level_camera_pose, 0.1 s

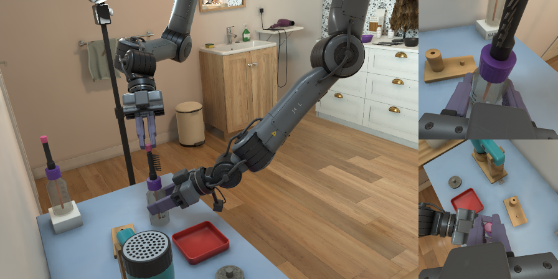R -172 328 792, 9 77 -63, -99 0 -14, 15. L -173 494 792, -89 43 11, 13 0 99, 49. Base. Camera 555, -3 39 92, 100 8 0
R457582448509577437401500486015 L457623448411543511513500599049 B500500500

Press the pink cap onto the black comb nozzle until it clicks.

R457582448509577437401500486000 L457623448411543511513500599041
